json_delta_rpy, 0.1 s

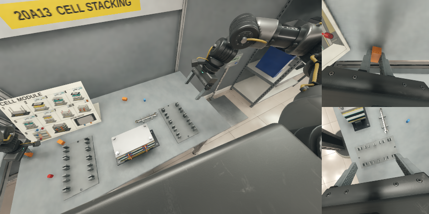R 454 -323 1173, 7 38 -92, 100 1 8, 100. L 564 651 875, 9 34 -94, -97 25 0, 21. Base. Camera 119 -26 1599, 55 -21 -81, -35 -94 0

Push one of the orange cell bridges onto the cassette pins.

{"left": {"position": {"x": -0.9, "y": -4.0, "z": 11.1}, "rotation": {"roll": -0.8, "pitch": -0.2, "yaw": -1.3}, "grip": 0.00}}
